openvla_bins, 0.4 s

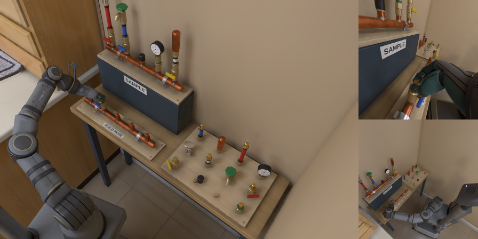R -332 -97 1301, 32 17 93, 82 45 -36, 6, tips 14 29 104, 17 47 104, 1 48 103. Base. Camera 1105, 4 -62 -78

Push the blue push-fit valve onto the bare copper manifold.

128 132 133 128 128 128 0 128 129 128 128 127 127 128 128 128 128 128 128
